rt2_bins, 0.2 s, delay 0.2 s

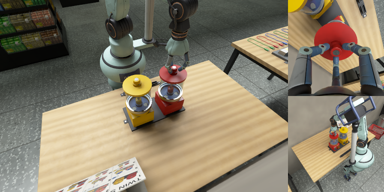R 357 143 300, 0 1 -100, -41 91 1, 38, tips 0 -27 146, 23 14 146, -23 13 146. Base. Camera 793 -185 718, -61 24 -76, 39 92 -3

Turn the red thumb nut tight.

0 128 128 128 127 127 217 191 128 124 130 134 132 131 122 131 131 128 128 128
